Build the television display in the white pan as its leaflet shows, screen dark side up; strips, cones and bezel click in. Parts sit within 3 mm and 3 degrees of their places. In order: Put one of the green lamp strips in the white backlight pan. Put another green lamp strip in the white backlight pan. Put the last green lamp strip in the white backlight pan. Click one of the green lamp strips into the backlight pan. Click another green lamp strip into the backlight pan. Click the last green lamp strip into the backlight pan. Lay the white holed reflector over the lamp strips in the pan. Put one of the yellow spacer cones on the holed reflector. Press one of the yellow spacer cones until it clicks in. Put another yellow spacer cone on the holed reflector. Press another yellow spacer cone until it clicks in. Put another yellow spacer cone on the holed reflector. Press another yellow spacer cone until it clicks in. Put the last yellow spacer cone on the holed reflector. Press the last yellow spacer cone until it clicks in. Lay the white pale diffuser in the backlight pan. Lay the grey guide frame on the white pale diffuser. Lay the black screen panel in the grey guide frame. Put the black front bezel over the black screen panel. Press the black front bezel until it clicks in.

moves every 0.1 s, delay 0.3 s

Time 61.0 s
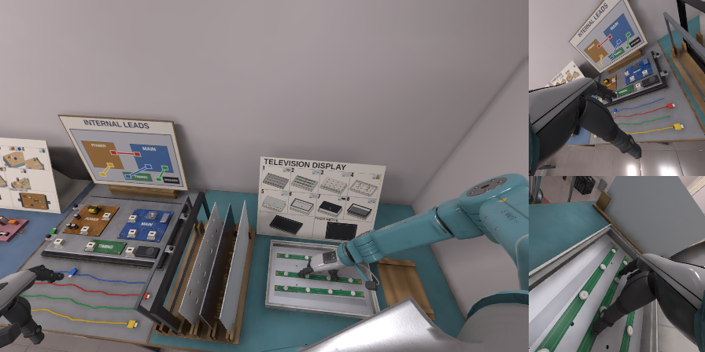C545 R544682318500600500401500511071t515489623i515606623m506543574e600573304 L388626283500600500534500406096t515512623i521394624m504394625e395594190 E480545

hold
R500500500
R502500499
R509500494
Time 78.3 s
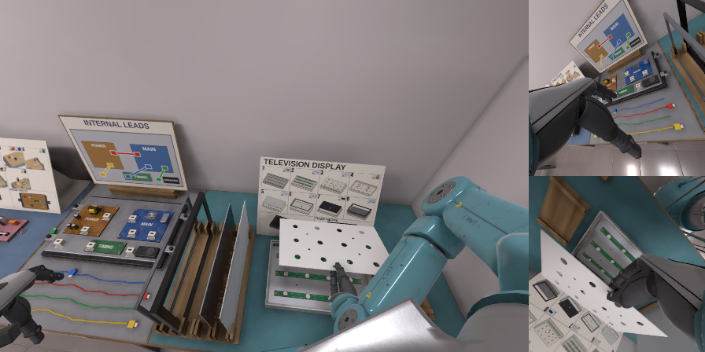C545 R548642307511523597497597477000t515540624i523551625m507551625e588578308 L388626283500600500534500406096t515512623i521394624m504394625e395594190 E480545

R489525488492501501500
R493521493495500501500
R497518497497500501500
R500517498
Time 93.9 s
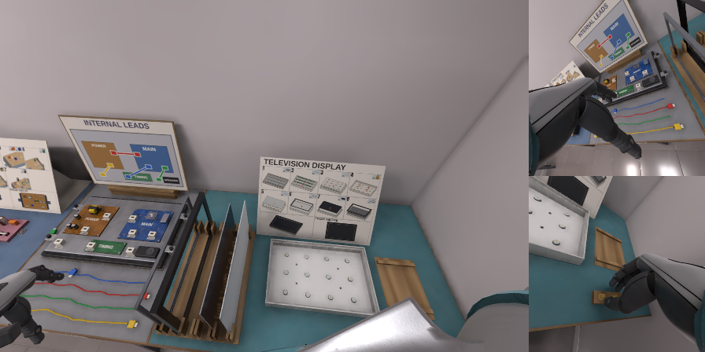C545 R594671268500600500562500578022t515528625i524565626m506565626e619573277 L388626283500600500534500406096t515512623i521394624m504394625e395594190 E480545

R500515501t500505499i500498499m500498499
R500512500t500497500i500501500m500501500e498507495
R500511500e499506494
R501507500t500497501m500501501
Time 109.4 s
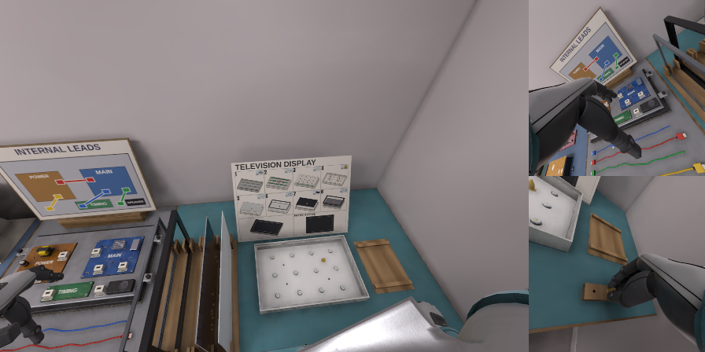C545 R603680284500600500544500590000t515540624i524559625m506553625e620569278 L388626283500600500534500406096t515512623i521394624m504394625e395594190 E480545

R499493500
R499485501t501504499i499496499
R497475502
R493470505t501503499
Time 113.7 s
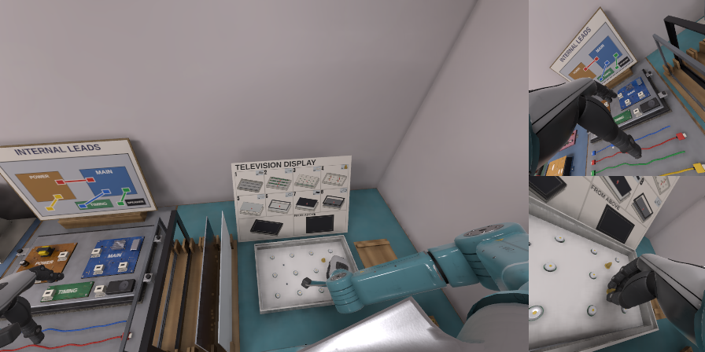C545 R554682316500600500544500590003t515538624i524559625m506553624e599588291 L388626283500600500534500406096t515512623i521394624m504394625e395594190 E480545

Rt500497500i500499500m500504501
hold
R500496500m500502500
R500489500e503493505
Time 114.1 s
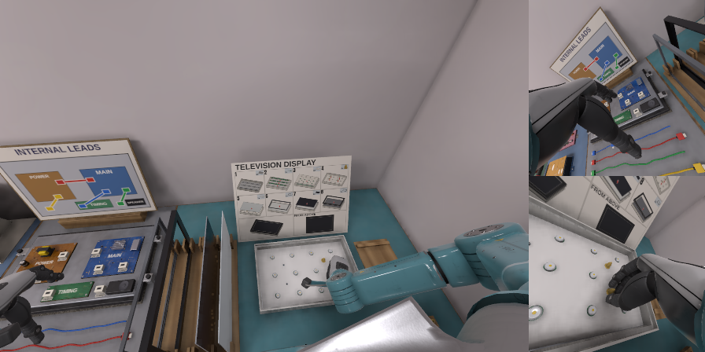C545 R554682316500600500544500590012t515534624i524562625m506559625e599588291 L388626283500600500534500406096t515512623i521394624m504394625e395594190 E480545

R501486503
R502489509
R503495510
R503501508
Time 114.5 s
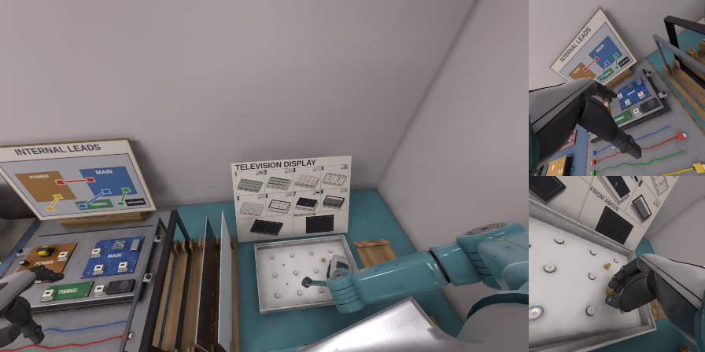C545 R554680316499600500544500590014t515532624i524561625m506561625e600586292 L388626283500600500534500406096t515512623i521394624m504394625e395594190 E480545

R502506504
R500508501
R500508499
R501511498
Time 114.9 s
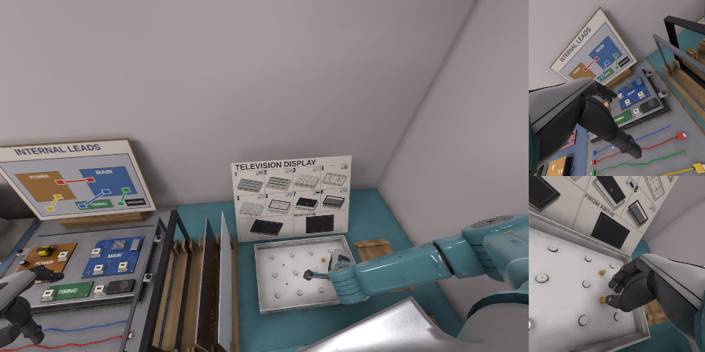C545 R555677320500600500545500590014t515532624i524561625m506561625e601584293 L388626283500600500534500406096t515512623i521394624m504394625e395594190 E480545

R501511499500500499500t502498501
R502511499
R503506500t504496502
R503499500
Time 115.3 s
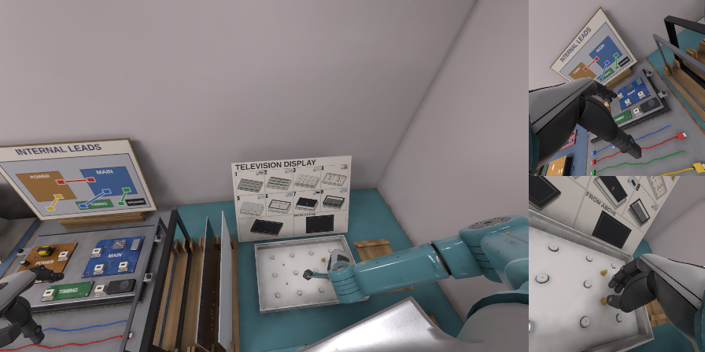C545 R555679320499600500544500590012t513534623i524561625m506561625e601585293 L388626284500600500534500406096t515512623i521394624m504394625e395594190 E480545

R502492501t504496502
R500487501t503497501
R499487501t500499500
R500493500t498501499
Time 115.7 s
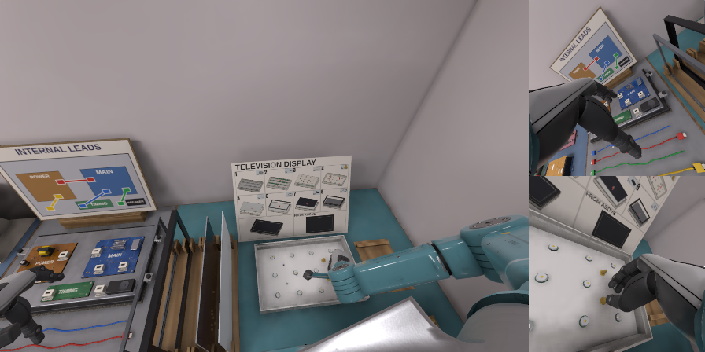C545 R555678320500600500544500590013t514534624i524561625m506561625e601585293 L388626283500600500534500406096t515512623i521394624m504394625e395595190 E480545

Rt498502499
hold
hold
hold
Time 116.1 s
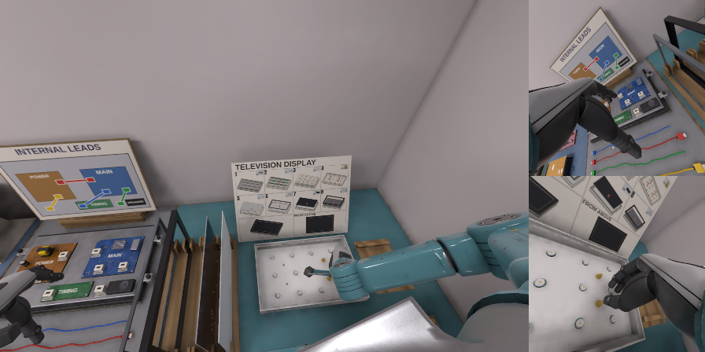C545 R555674320500600500544500590016t517530625i524561625m506561625e603583293 L388626283500600500534500406096t515512623i521394624m504394625e395594190 E480545

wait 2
R502491499t500496500i500504500m500504500
R507482496
R522484486
R537492476e526477488
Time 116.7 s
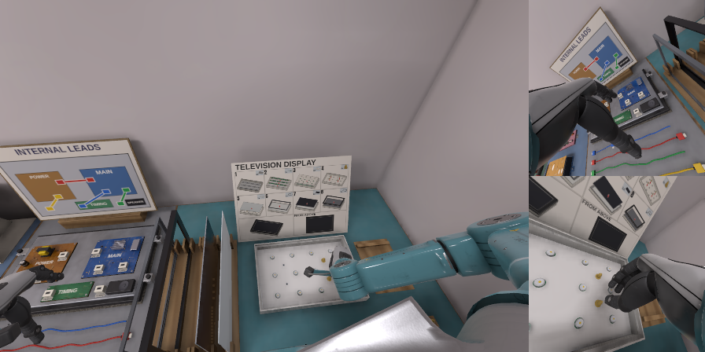C545 R555674320500600500544500590014t516532624i524561625m506561625e603583293 L388626283500600500534500406096t515512623i521394624m504394625e395594190 E480545

R548496470e528472485
R553498467
R555499466
R554500465
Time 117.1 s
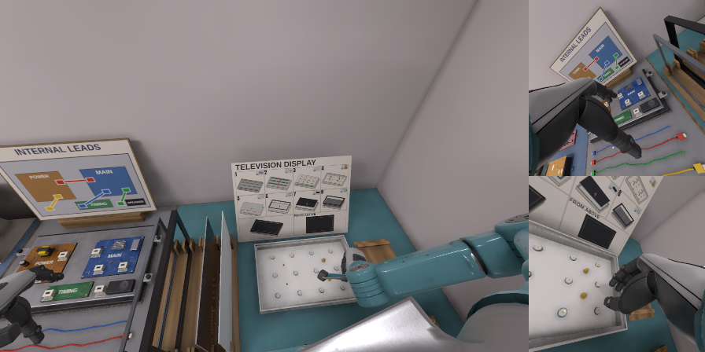C545 R564668314500600500544500590022t515528624i524565625m506565625e611575290 L388626283500600500534500406096t515512623i521394624m504394625e395594190 E480545

R554499466
R554499467
R548500470
R539503475
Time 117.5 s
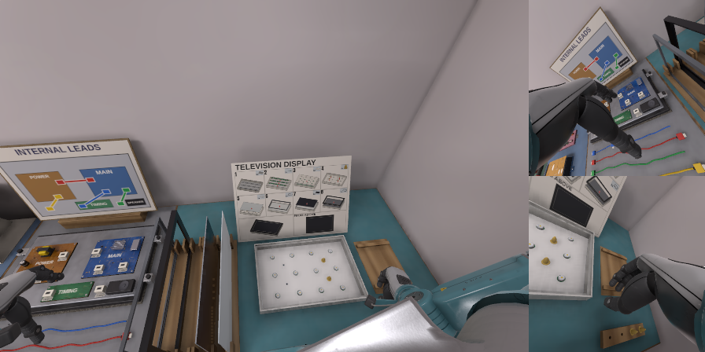C545 R585667301500600500544500590022t515528624i524565625m506565625e621563282 L388626283500600500534500406096t515512623i521394624m504394625e395594190 E480545

R525508484
R512512493
R504510498
hold
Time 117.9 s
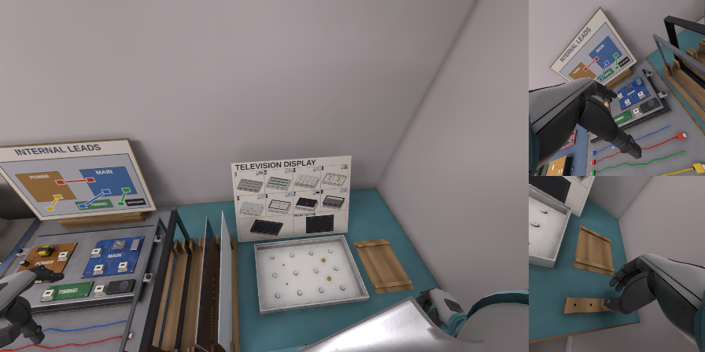C545 R608667286500600500544500590022t515528624i524565625m506565625e625556277 L388626283500600500534500406096t515512623i521394624m504394625e395594190 E480545

hold
hold
hold
hold
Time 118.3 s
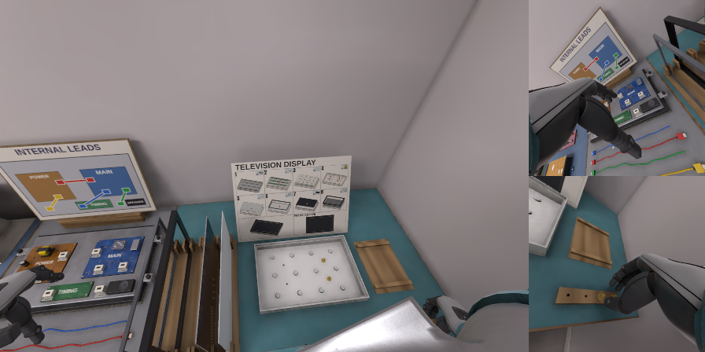C545 R611671284500600500544500590022t515528624i524565625m506565625e625558277 L388626283500600500534500406096t515512623i521394624m504394625e395594190 E480545

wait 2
R500509500t500502500i500498500m500498500
R500517501t500504500m500499500
R500517501t500502500m500499500
R500514500t500503500i500499500m500499500
R500513500t500499500
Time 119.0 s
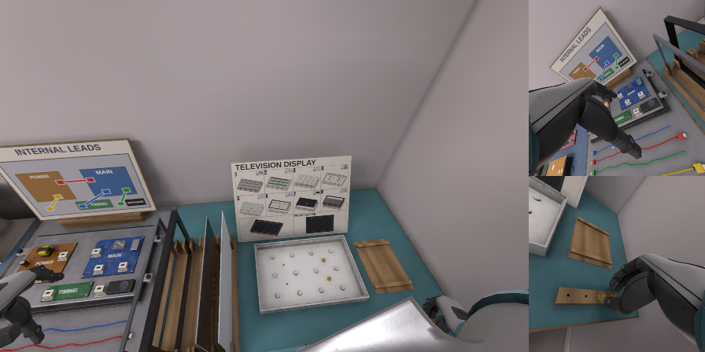C545 R611672285500600500544500590022t515528624i524565625m506565625e624559277 L388626283500600500534500406096t515512623i521394624m504394625e395594190 E480545

R500511500e495510503
R500507500
hold
hold
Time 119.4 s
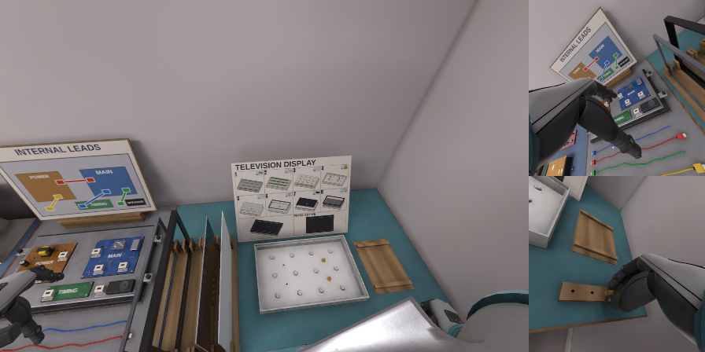C545 R611679285500600500544500590017t516531624i524563625m506564625e622565277 L388626283500600500534500406096t515512623i521394624m504394625e395594190 E480545

Rt500502500i500497500m500498500
Rt500505500i500495500m500496500
Ri500499500m500496500
Rt500504500m500496500
Rt499500500m500496500
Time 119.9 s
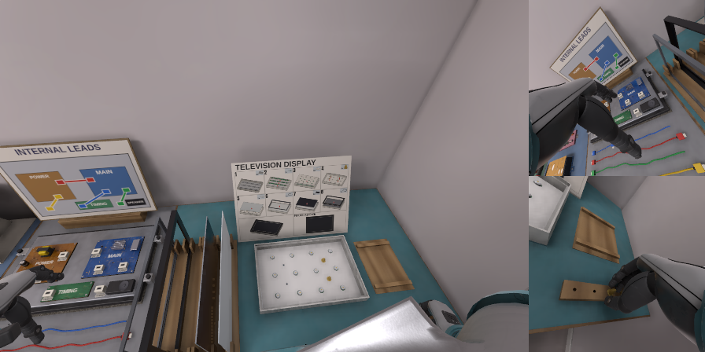C545 R611681285500600500544500590018t515530624i524563625m506563625e621567277 L388626283500600500534500406096t515512623i521394624m504394625e395594190 E480545

Rt500499500m500496500
Rm500495500
Rt500499500m500495500
Rt500503499i500498499m500500499
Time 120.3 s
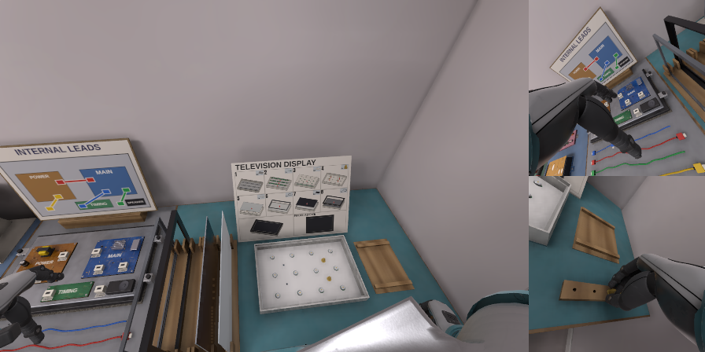C545 R611681285500600500544500590011t515534624i524562626m506558625e622567277 L388626283500600500534500406096t515512623i521394624m504394625e395594190 E480545

Rt500507498i499496499m500499498
hold
hold
Rt500502500
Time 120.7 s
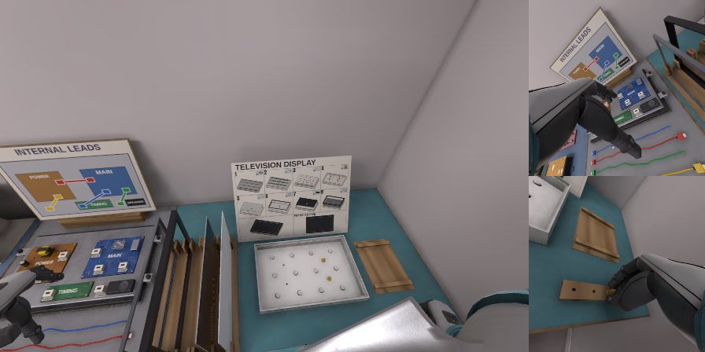C545 R611681285500600500544500590009t515534624i524561625m506554625e621567277 L388626283500600500534500406096t515512623i521394624m504394625e395594190 E480545

Rt501500500i501500500
hold
Rt500501500i500499500m500499500
hold
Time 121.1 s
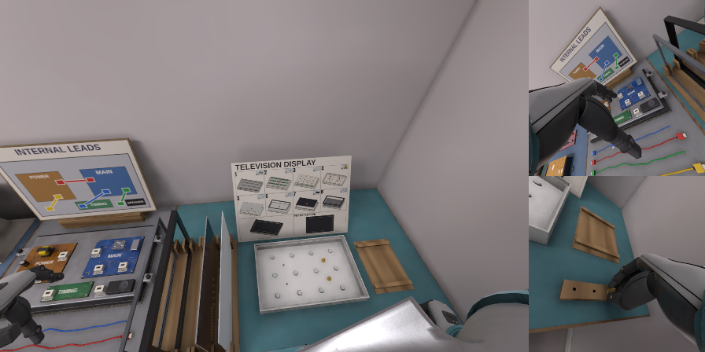C545 R611681285500600500544500590004t515538623i523559625m506555624e621567277 L388626283500600500534500406096t515512623i521394624m504394625e395594190 E480545

hold
R500494500t500502500
R499486500
R498476500
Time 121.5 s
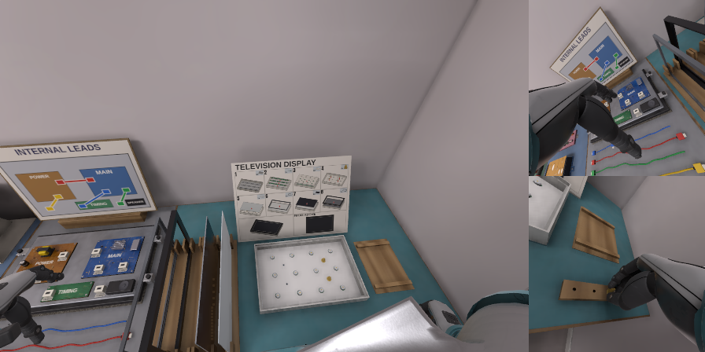C545 R611681285500600500544500590004t515538623i524559625m506555624e621567277 L388626283500600500534500406096t515512623i521394624m504394625e395594190 E480545

R494471502500499500500t500501500m500499500
R478476507500496500500i500498500
R459484512500493500500
R446492516500490500500t501502499m500499500
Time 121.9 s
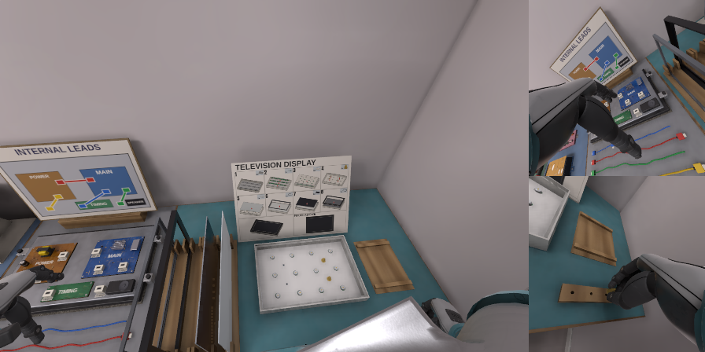C545 R611675285500600500544500590003t515539624i524559625m506554624e623562277 L388626283500600500534500406096t515512623i521394624m504394625e395594190 E480545

R440498518500489501500
R439500518500489501500m500499500
R439500518500489500500
R438500519500489500500e479529516
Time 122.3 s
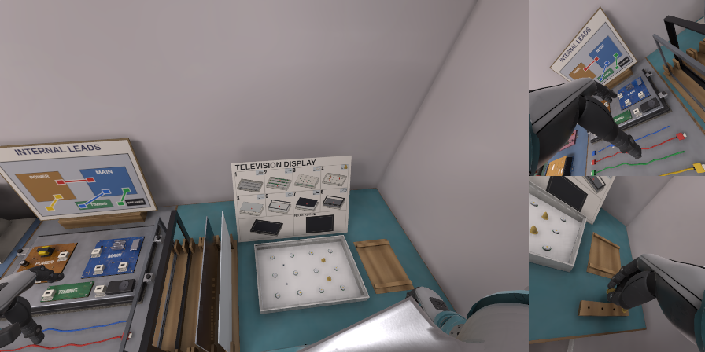C545 R595667290501600500536500593002t515538624i524558625m506553624e624559279 L388626283500600500534500406096t515512623i521394624m504394625e395594190 E480545

R438500519500490500500i499498499e475529518
R438500518500490500500e472529517
R439500517500489500500e469527517
R439500518500489501500e467525518
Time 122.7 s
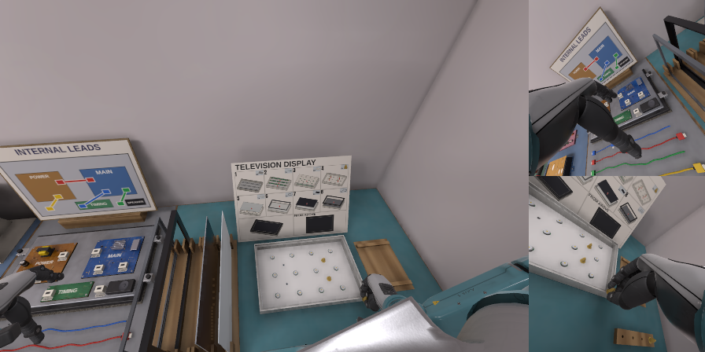C545 R568667298500600500520500598002t515539623i524558626m506552624e617571284 L388626283500600500534500406096t515512623i521394624m504394625e395594190 E480545

R440500518500489501500e464523517
R444501516500490500500e464520515
R452504514500492500500e466516513
R466513510500494501500e472513507
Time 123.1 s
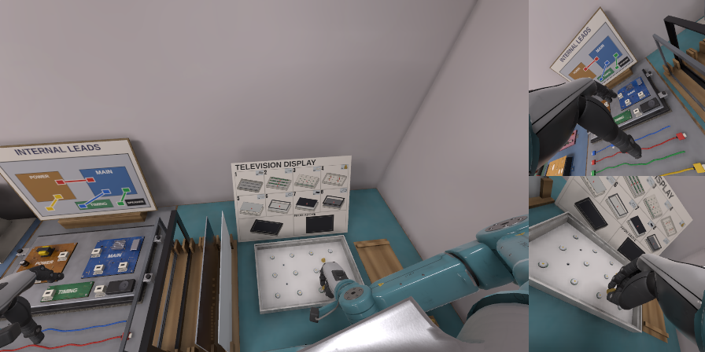C545 R542667306500600500504500600002t515539623i523558625m506552624e603583292 L388626283500600500534500406096t515512623i521394624m504394625e395594190 E480545

R480521506500496501500t500502500
R491522503t500503500m500499500
R498519501t500504499i500497499
R500512500t501503499
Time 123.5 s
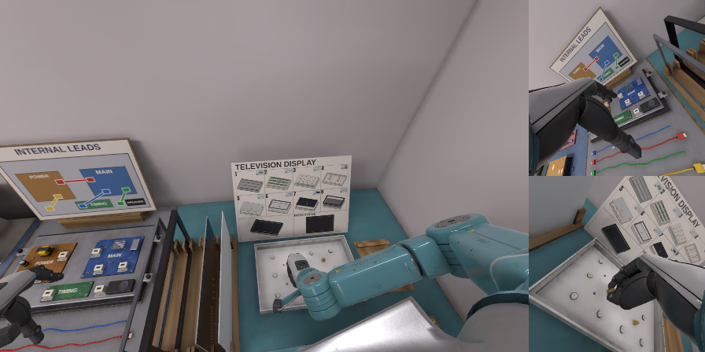C545 R521670312500600500491500600002t515539623i523558625m506552624e589590297 L388626283500600500534500406096t515512623i521394624m504394625e395594190 E480545

Rt501502499
hold
hold
hold
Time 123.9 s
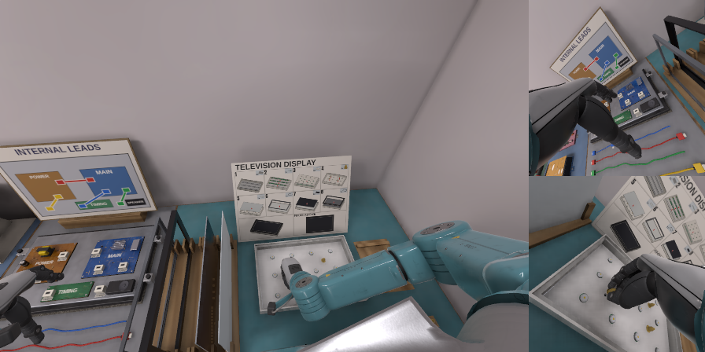C545 R519678313500600500490500599000t515539624i524558625m506552624e585594296 L388626283500600500534500406096t515512623i521394624m504394625e395594190 E480545

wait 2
R502503500
R503507501
R502507501
R500506500
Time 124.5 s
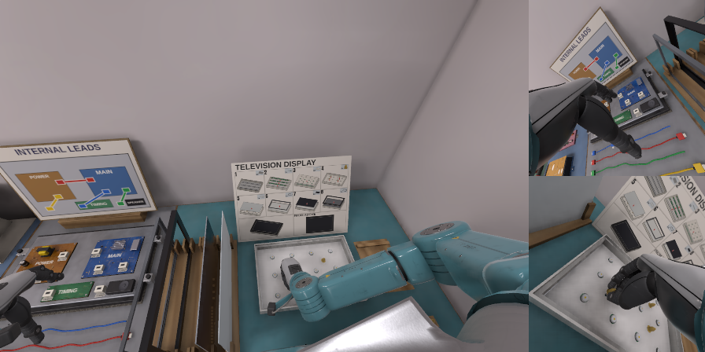C545 R519678313500600500490500600001t515539623i524558625m506551624e585594296 L388626283500600500534500406096t515512623i521394624m504394625e395594190 E480545

R500505500
R500504500
R500503500
hold
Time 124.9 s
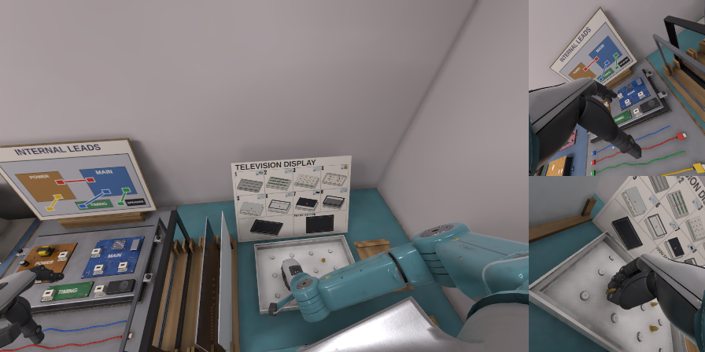C545 R519681313500600500490500599001t515539623i524558625m506551624e585595295 L388626283500600500534500406096t515512623i521394624m504394625e395594190 E480545

hold
hold
hold
Rt501502500i500499500
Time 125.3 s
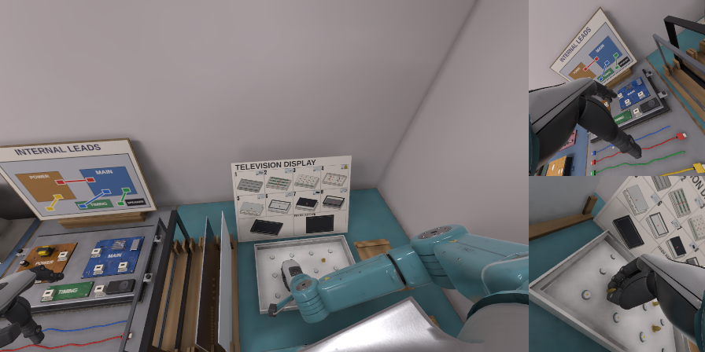C545 R519682313500600500490500600001t515539624i524558625m506551624e584595295 L388626283500600500534500406096t515512623i521394624m504394625e395594190 E480545

Rt500499500i500499500
Ri500501500m500501500
Rt500498500i500502500m500502500
Rt500498500i500503500m500503500
Rt500497500i500503500m500504500
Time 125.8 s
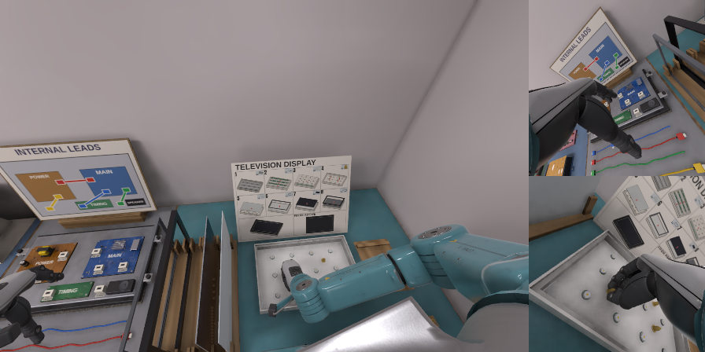C545 R519682313500600500490500600001t515538624i524558625m506551624e584595295 L388626283500600500534500406096t515512623i521394624m504394625e395594190 E480545

Rm500506500
Rt500497500m500507501
hold
hold
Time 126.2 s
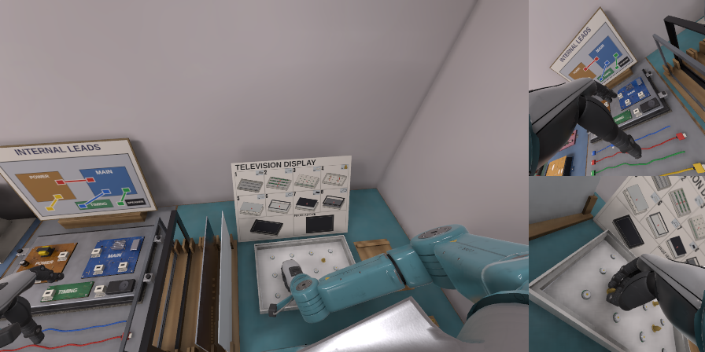C545 R520682313500600500490500600006t515536624i524560625m506554624e584595295 L388626283500600500534500406096t515512623i521394624m504394625e395594190 E480545

R500495500
R500487500
R500485504e503493507
R498490509
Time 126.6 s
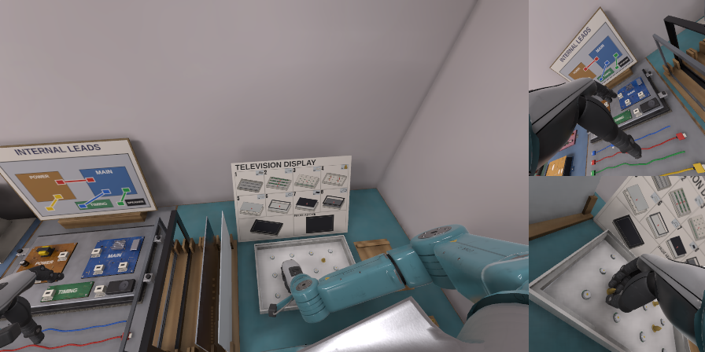C545 R519682313500600500490500600013t515533624i524562625m506560625e584595294 L388626283500600500534500406096t515512623i521394624m504394625e395594190 E480545

R497496511
R498503508t500499500
R499507503
R500508500
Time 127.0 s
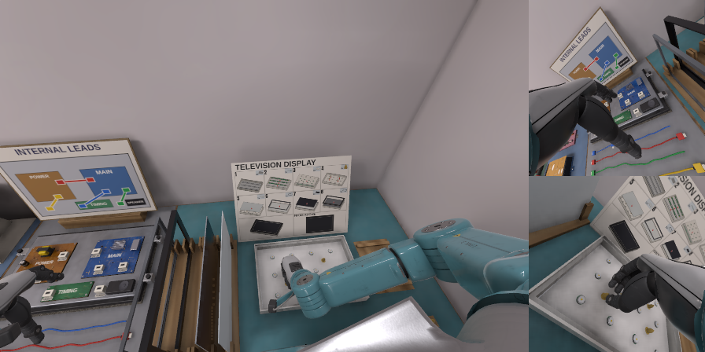C545 R519677315500600500490500599013t515533624i524562625m506561625e585593297 L388626283500600500534500406096t515512623i521394624m504394625e395594190 E480545

R501509499t501499501
R502512499
R502513499t502498502
Rt502497502
